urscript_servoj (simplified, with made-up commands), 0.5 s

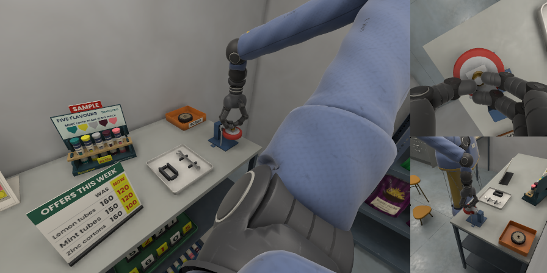R joints 27 129 -50 114 -61 24 55, 326 -825 127, 0 0 -100, 77 64 0, 0, tips 0 -14 160, 15 13 162, -15 1 155. Torso joints 596. Base. Head -62 34. Camera 92 -88 581, 39 -73 -56, -88 -47 0
servoj([0.4723, 2.2440, -0.8715, 1.9831, -1.0632, 0.4141, 0.9601])
rq_move(255)
set_thumb([0.000, -0.014, 0.160])
set_index([0.015, 0.013, 0.162])
set_middle([-0.015, 0.001, 0.155])
set_torso([0.596])
set_base([0.000, 0.000, 0.0000])
set_head([-1.0841, 0.5910])

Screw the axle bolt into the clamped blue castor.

servoj([0.5799, 2.1949, -0.8843, 1.9784, -1.1780, 0.3767, 1.9171])
set_thumb([0.000, -0.003, 0.152])
set_index([0.015, -0.001, 0.154])
set_head([-1.0827, 0.5911])
